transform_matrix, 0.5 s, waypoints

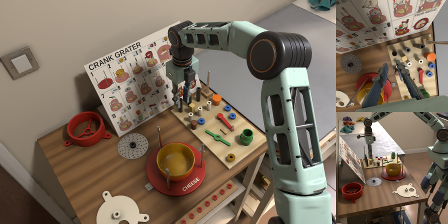R 602 -155 118, -1 3 -100, 1 -100 -3, 29. Base. Camera 48 268 889, 54 -35 -77, -59 -81 -5
matrix: 1.000 0.006 -0.006 0.602 0.007 -1.000 0.030 -0.155 -0.006 -0.030 -1.000 0.118; gripper: 0.029
base: 0.000 0.000 0.000

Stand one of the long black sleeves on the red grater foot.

matrix: 1.000 0.007 -0.004 0.634 0.007 -1.000 0.007 -0.173 -0.004 -0.007 -1.000 0.116
